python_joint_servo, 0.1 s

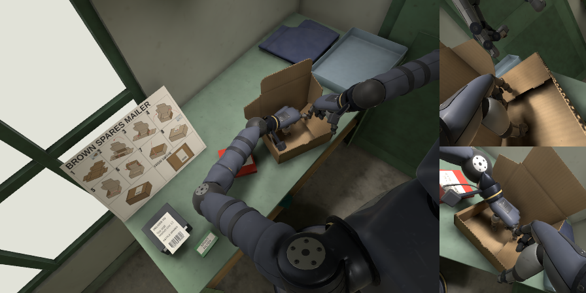R joints 80 47 -88 134 51 -83 76, 425 -113 953, -8 -2 -100, 97 21 -9, 63, tips 15 0 125, 19 96 127, 4 59 110, -12 63 113, -26 70 109. L joints 58 22 -82 79 114 -30 -61, 517 -93 836, 4 -43 -90, -9 90 -43, 48, tips 17 -4 124, 15 -91 125, 6 -44 74, -10 -40 66, -21 -39 60. Torso joints 694. Camera 69 321 1712, 51 -11 -86, -43 -89 -14
right.servo_j([1.398, 0.825, -1.533, 2.336, 0.884, -1.441, 1.322])
right.gripper.move(0.063)
right.move_thumb(0.015, 0.000, 0.125)
right.move_index(0.019, 0.096, 0.127)
right.move_middle(0.004, 0.059, 0.110)
right.move_ring(-0.012, 0.063, 0.113)
right.move_little(-0.026, 0.070, 0.109)
left.servo_j([1.012, 0.390, -1.440, 1.380, 1.998, -0.531, -1.070])
left.gripper.move(0.048)
left.move_thumb(0.017, -0.004, 0.124)
left.move_index(0.015, -0.091, 0.125)
left.move_middle(0.006, -0.044, 0.074)
left.move_ring(-0.010, -0.040, 0.066)
left.move_little(-0.021, -0.039, 0.060)
torso.move(0.694)

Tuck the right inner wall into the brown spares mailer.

right.servo_j([1.397, 0.826, -1.533, 2.332, 0.886, -1.438, 1.318])
right.gripper.move(0.070)
right.move_thumb(0.015, -0.012, 0.123)
right.move_index(0.015, 0.105, 0.124)
right.move_middle(0.006, 0.044, 0.077)
right.move_ring(-0.010, 0.039, 0.070)
right.move_little(-0.021, 0.038, 0.066)
left.servo_j([0.996, 0.385, -1.428, 1.365, 2.007, -0.537, -1.099])
left.gripper.move(0.053)
left.move_thumb(0.014, 0.000, 0.124)
left.move_ring(-0.010, -0.041, 0.066)
